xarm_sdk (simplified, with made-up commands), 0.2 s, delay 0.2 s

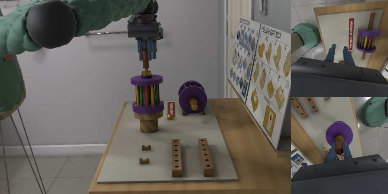R 690 -186 286, 0 -1 -100, -97 26 0, 20. L 720 111 241, 0 0 -100, 92 -39 0, 25. Camera 646 -1591 509, 2 97 -26, 100 -4 -5
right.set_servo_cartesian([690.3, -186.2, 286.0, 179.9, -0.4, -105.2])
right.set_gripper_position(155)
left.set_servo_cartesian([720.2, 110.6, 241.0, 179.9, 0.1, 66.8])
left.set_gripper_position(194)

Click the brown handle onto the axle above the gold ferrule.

right.set_servo_cartesian([690.3, -186.9, 268.0, 180.0, -0.3, -105.2])
right.set_gripper_position(7)
left.set_servo_cartesian([720.3, 110.5, 240.9, 179.9, 0.1, 66.8])
